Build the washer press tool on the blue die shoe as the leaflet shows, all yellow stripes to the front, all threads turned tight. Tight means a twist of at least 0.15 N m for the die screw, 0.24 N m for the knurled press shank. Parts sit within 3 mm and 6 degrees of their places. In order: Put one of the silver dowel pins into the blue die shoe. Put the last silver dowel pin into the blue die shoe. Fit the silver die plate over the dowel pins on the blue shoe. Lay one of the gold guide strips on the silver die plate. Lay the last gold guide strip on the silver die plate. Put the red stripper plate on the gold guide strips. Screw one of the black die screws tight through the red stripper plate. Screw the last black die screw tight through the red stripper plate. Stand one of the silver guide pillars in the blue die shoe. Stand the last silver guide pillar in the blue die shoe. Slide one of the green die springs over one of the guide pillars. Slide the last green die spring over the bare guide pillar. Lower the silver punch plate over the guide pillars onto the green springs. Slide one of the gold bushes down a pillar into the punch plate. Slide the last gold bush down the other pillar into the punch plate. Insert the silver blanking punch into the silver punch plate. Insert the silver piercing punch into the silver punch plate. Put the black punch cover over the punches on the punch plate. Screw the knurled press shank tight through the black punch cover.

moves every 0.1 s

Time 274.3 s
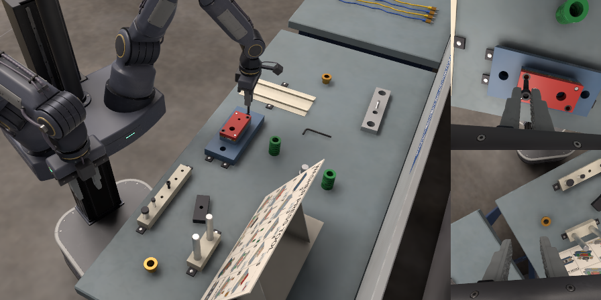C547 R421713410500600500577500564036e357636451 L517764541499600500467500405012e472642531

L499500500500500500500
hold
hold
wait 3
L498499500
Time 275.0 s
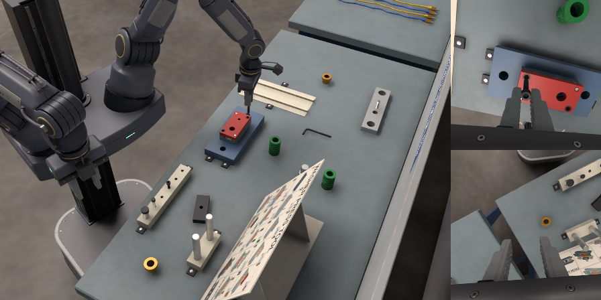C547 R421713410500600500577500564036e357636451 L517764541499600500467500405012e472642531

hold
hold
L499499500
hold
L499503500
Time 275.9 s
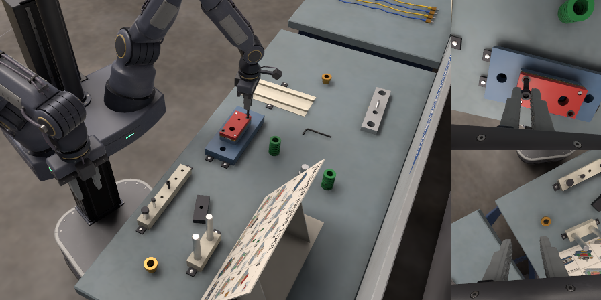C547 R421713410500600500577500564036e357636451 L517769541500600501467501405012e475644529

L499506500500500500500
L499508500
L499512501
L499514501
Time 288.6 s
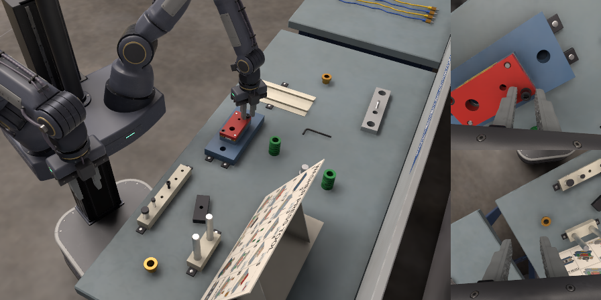C547 R421713410500600500577500564036e357636451 L517779541500600500591500543023e487652564

L499499500500446500500
L499500500500445500500
L499500500500444500500
L499499500500444500500
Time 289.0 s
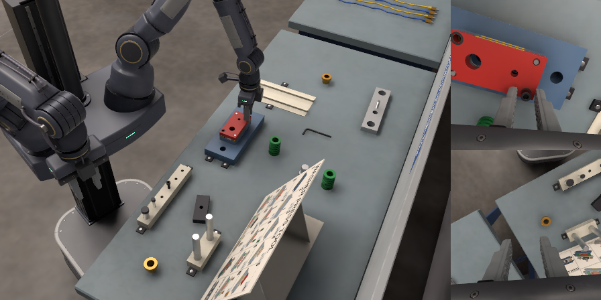C547 R421713410500600500577500564036e357636451 L517780541500600500519500598023e487650557

L499499500500446500500
L499499501500446500500
L499499501500445500500
L499500500500445500500e499499486
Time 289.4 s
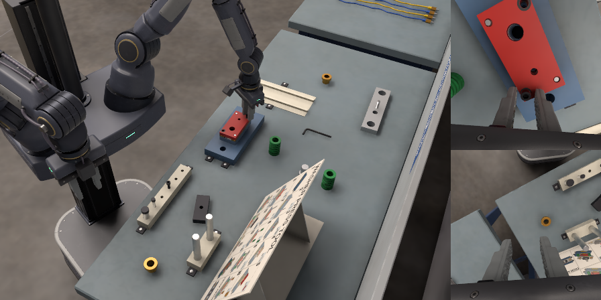C547 R421713410500600500577500564036e357636451 L517779541500600500440500580023e486649550

L499500500500445500500
L499499500500446500500
L499499500500446500500
L499499500500444500500
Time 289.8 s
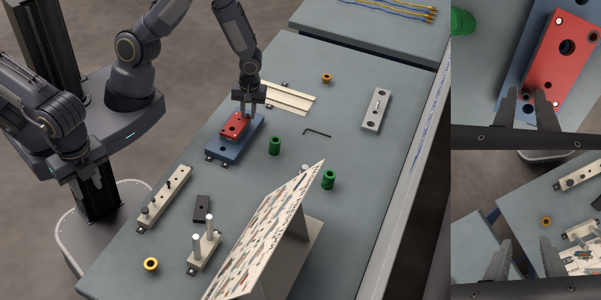C547 R421713410500600500577500564036e357636451 L517780541500600500400500509023e485649543

L499499501500445499500
L499499501500446500500
L499500500500446500478e499502482
L499500500501445500500
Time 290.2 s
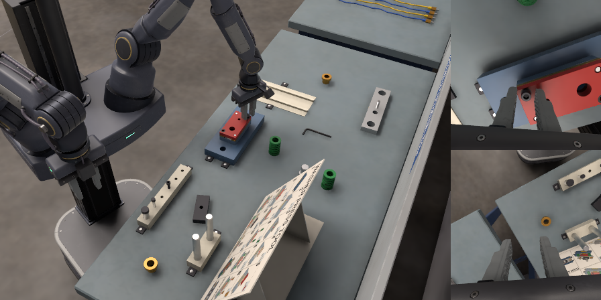C547 R421713410500600500577500564036e357636451 L517779541500600500426500433023e484650535

L498499501500448500500
L499499500500469500500
hold
hold
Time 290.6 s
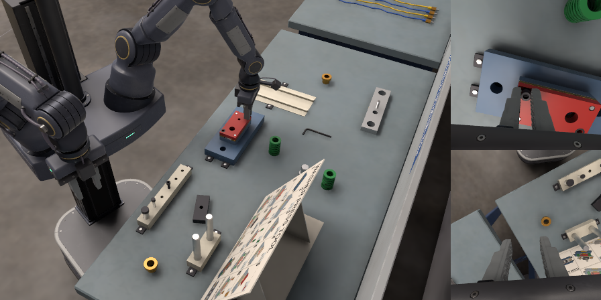C547 R421713410500600500577500564036e357635451 L517779541500600500468500405012e484651529

hold
hold
hold
L499500500500523500500
L499500500500546500500
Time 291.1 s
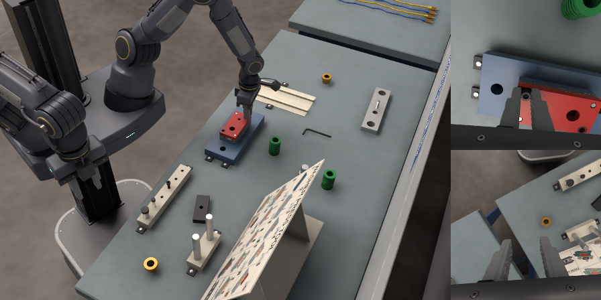C547 R421713410500600500577500564036e357635451 L517779541500600500455500411012e484651531

L499500500500555500500
L499500500499557500500
L499500500499556500500
L499500500500554500500e503499522
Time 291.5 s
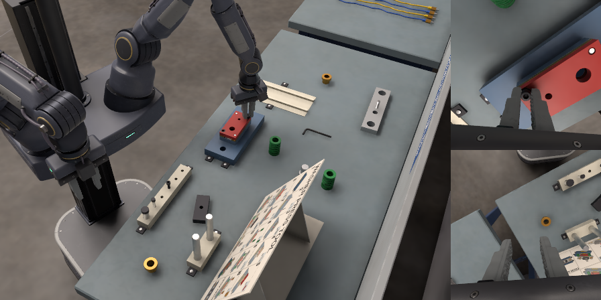C547 R421713410500600500577500564036e357635451 L517779541500600500407500464012e485649539

L499500500500555500500
L499500500499556500500
L499500500499555500500
L499500500500554500500
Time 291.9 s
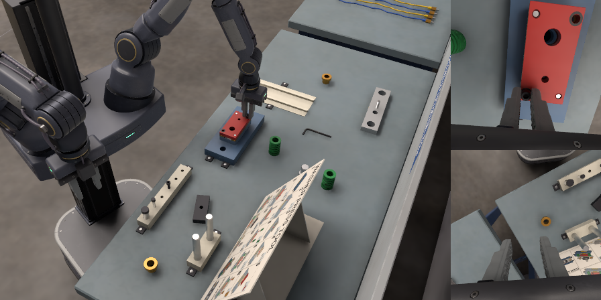C547 R421713410500600500577500564036e357635451 L517779541500600500416500554012e486649548

L499500500500555500500
L499500500500555500500
L499500500500555500500
L499500500500555500500
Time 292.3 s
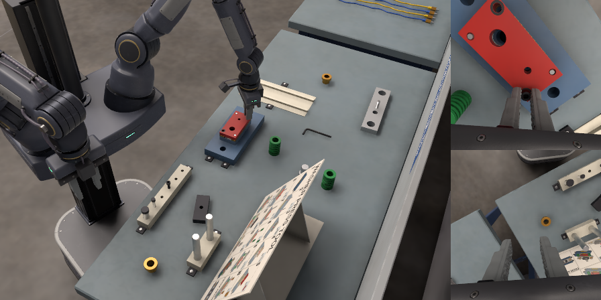C547 R421713410500600500577500564036e357635451 L517780541500600500485500599012e486650555

L499500500500554500500
L499500500500555500500
L499500500500554500500
L499500500500556500500
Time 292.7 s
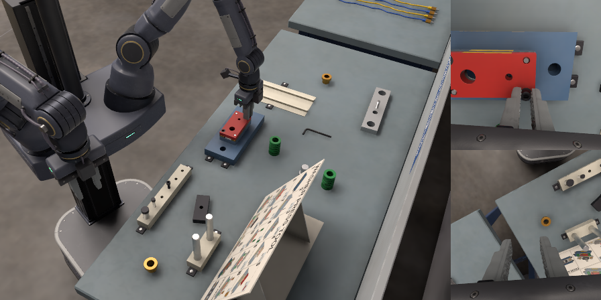C547 R421713410500600500577500564036e357635451 L517780541500600500563500578012e487651561

L499500500500554500500
L499500500500555500500
L499500500500554500500
L499500500500554500500
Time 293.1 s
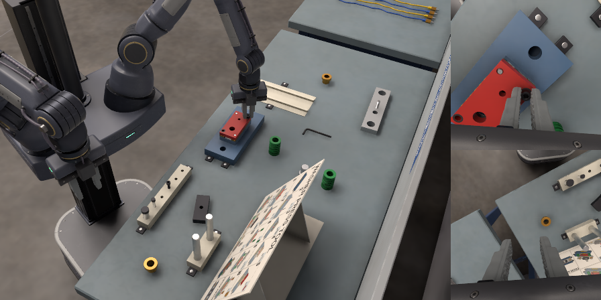C547 R421713410500600500577500564036e357635451 L517780541500600500600500506012e488653567

L499500500500555500500
L499500500500555500500e502507516
L499500500500554500500
L499500500500555500510
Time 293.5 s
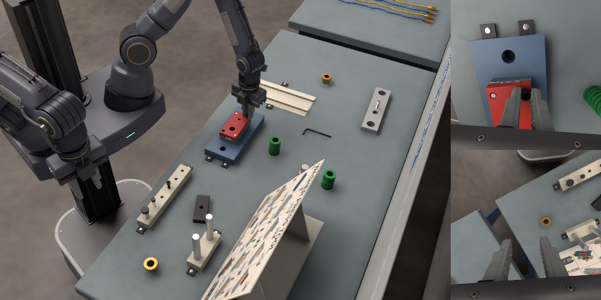C547 R421713410500600500577500564036e357635451 L517780541500600500571500430012e488655573

L499500500500555500500
L499500500500552500500
L499500500500531500500
L499499501500510500500
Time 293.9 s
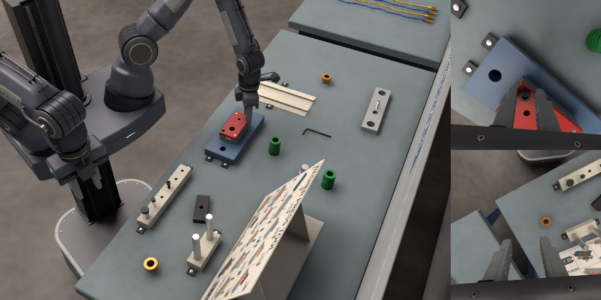C547 R421713410500600500577500564036e357635451 L517780541500600500513500401022e489658577

hold
hold
hold
hold
L499500500500477500500
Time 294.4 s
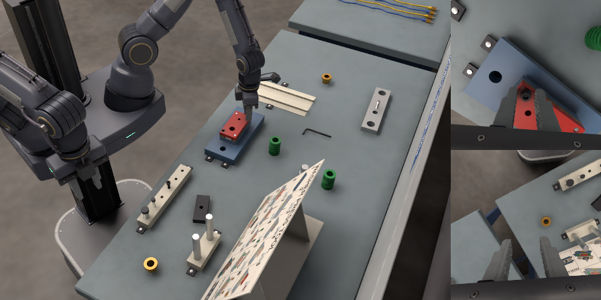C547 R421713410500600500577500564036e357635451 L517780541500600500509500400022e488658577

L499500500500454500500
L499499500500445500500
L499499500500444500500
L499499500500444499500
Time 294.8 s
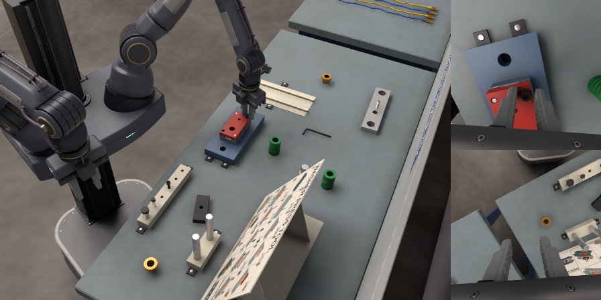C547 R421713410500600500577500564036e357635451 L517780541500600500567500426022e488655572

L499499500500444499500e499496490
L499499500500445500500
L499499501500446500500
L499499500500445500500
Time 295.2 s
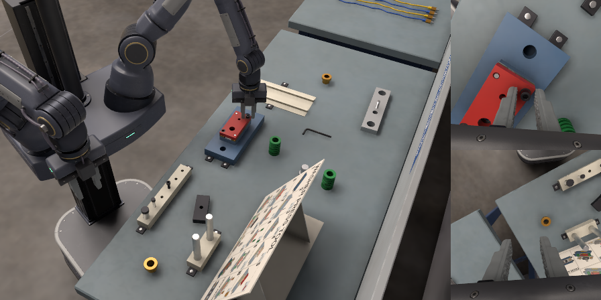C547 R421713410500600500577500564036e357636451 L517780541500600500599500511022e488653567

L498499500500444500500
L499499501500444500500
L499499501500445500500
L499499500500446500500
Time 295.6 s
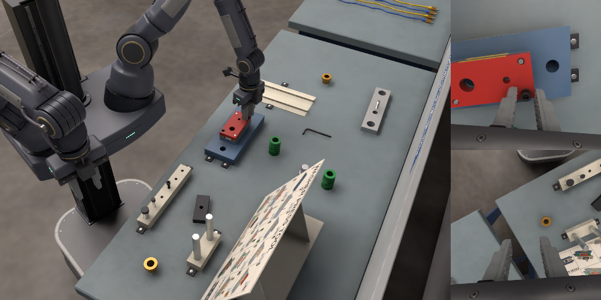C547 R421713410500600500577500564036e357636451 L517780541500600500558500581022e487651561

L499499500500445500500
L499499500500445499500
L499499500500444499500
L499500500500446500500
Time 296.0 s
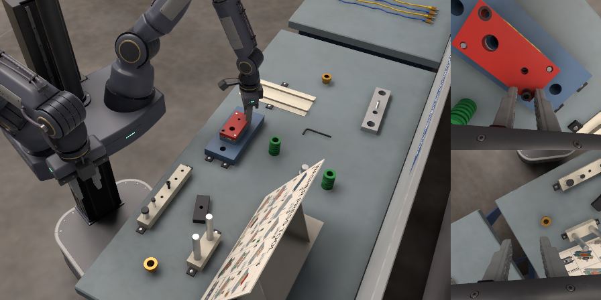C547 R421713410500600500577500564036e357636451 L517780541500600500478500597022e486650554

L499500500500445500500
L499499501500446500500
L499499501500446500500
L499499500500445500500e499500487
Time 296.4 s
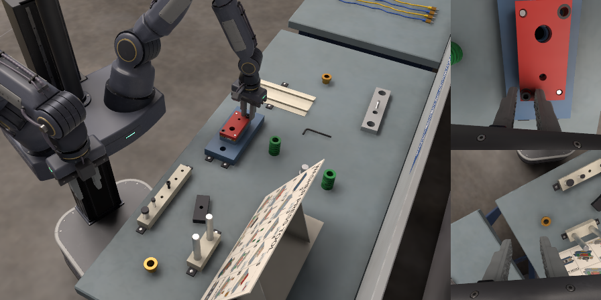C547 R421713410500600500577500564036e357636451 L517780541500600500413500549022e486649546

L499499500500445500500
L499500501500445500500
L499500500500444499500
L499499500500445499500
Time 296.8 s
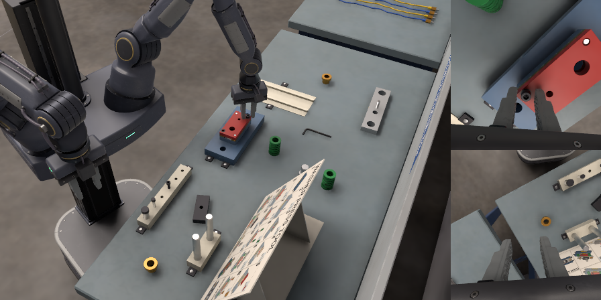C547 R421713410500600500577500564036e357636451 L517780541500600500405500468022e485650540

L499499500500445500478
L499499500500444500500
L499499500500450500500
L499499501500469500500
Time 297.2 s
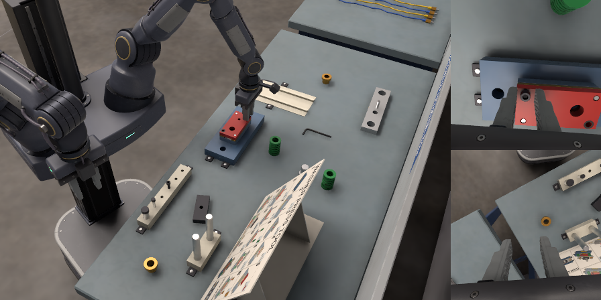C547 R421713410500600500577500564036e357636451 L517780541500600500458500409022e484651531

L499500501500489500500
hold
hold
hold
hold
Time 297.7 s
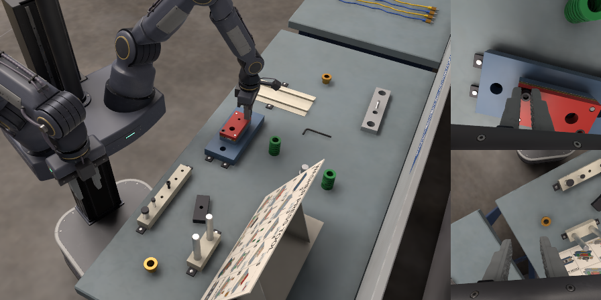C547 R421713410500600500577500564036e357636451 L517780541500600500468500405012e484651530

L499500500500524500500
L498500500500547500500
L498500500500555500500
L499500500500555500500e504498523
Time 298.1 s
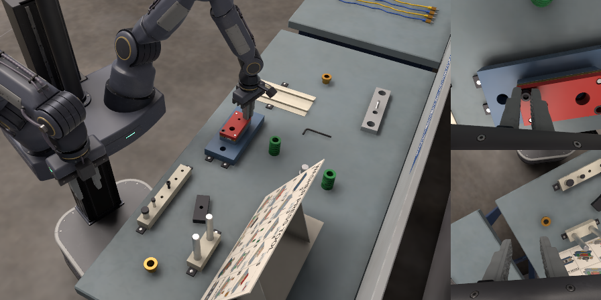C547 R421713410500600500577500564036e357636451 L517780541500600500423500436012e484650535

L499500500500556500500
L499500500499555500500
L499500500499556501500
L499500500500555500500
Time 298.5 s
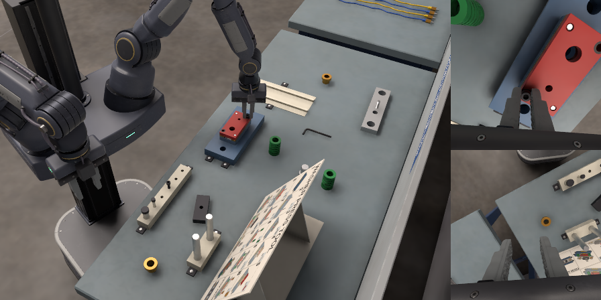C547 R421713410500600500577500564036e357635451 L517780541500600500401500516012e486649544

L499500500500554500500
L499500500500555500500
L499500500500555500500
L499500500500554500500
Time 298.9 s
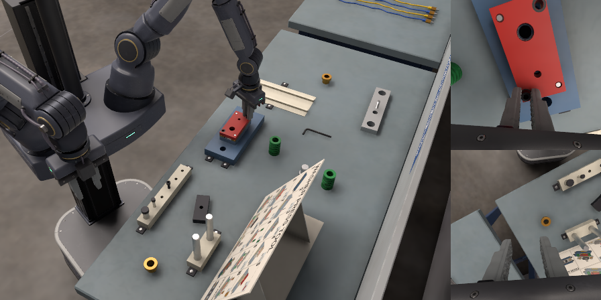C547 R421713410500600500577500564036e357635451 L517780541500600500445500584012e486650551

L499500500500555501500
L499500500500554501500
L499500500500555500500
L499500500499555500500
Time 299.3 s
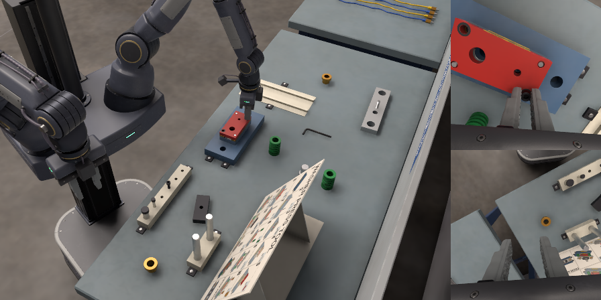C547 R421713410500600500577500564036e357635451 L517780541500600501525499597012e487651557

L499500500499555500500
L499500500500554500500
L499500500500555500500e502506517
L499500500500554500500
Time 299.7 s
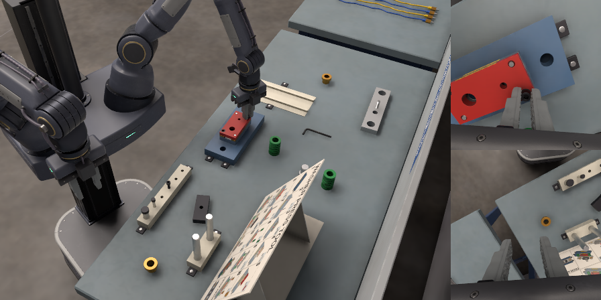C547 R421713410500600500577500564036e357636451 L517780541500600500589500545012e488652564

L499500500500554500500
L499500500500555500500
L499500500500555500500
L499500500500556500500
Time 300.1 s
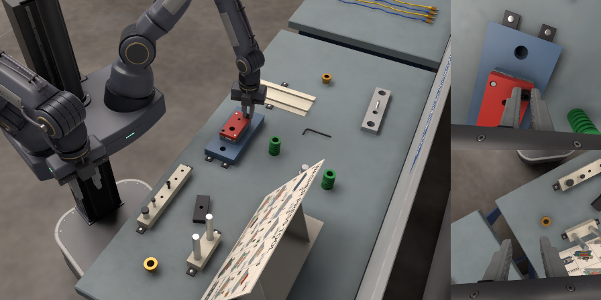C547 R421713410500600500577500564036e357636451 L517780541500600501593500464012e488654570

L499500500500554500500
L499500500500554501510
L499500500500556501500
L499500500499551500500
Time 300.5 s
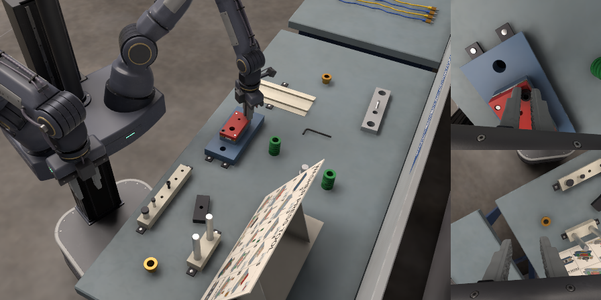C547 R421713410500600500577500564036e357636451 L517780541500600501537501407012e488657575

L499500500499532500500
L499500500500511500500
hold
hold
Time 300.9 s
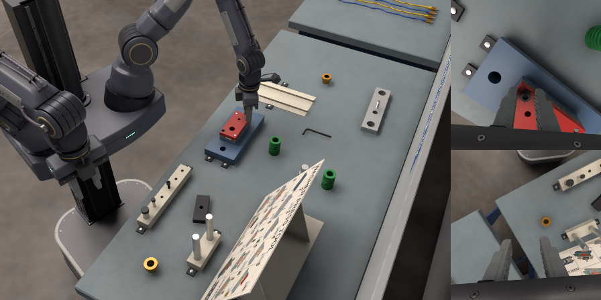C547 R421713410500600500577500564036e357636451 L517780541500600500509500400022e489658577

hold
hold
L498499500500477500500e500499498
L498499500500454500500
L499499500500446500500
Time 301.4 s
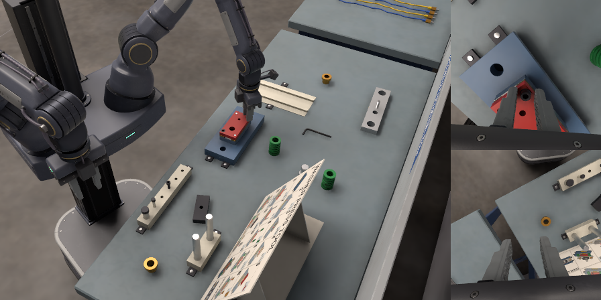C547 R421713410500600500577500564036e357636451 L517780541500600500542500409022e489657576

L499499500500446499500
L499499501500446499500
L499499500500444500500
L499499500500444500500
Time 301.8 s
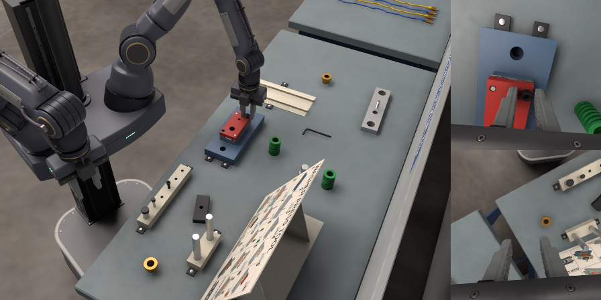C547 R421713410500600500577500564036e357636451 L517780541500600500596500471022e488654570

L499499500500446500500
L499499501500445500500
L499499501500447500500
L499499500500446500500e500497489
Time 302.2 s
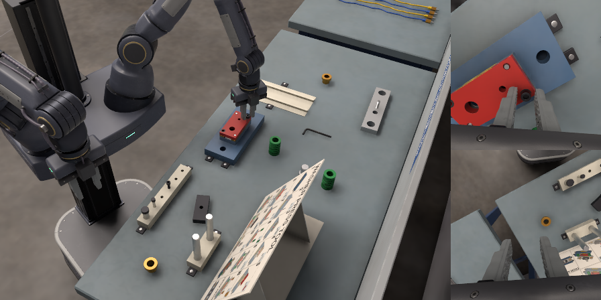C547 R421713410500600500577500564036e357636451 L517780541500600500586500550022e488652564

L499499500500445500500
L499500500500445500500
L499500500500446500500
L499499500500445500500
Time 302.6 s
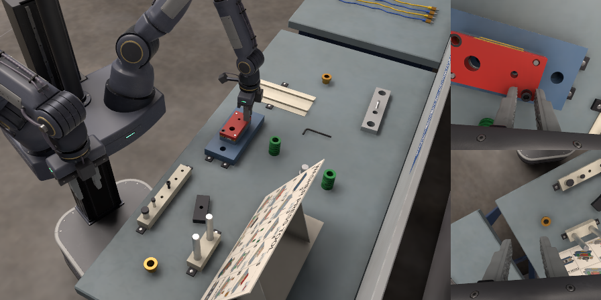C547 R421713410500600500577500564036e357635451 L517780541500600500531500595022e487651558

L499499501500446500500
L499499501500445500500
L499499500500445500500
L499499500500446500500
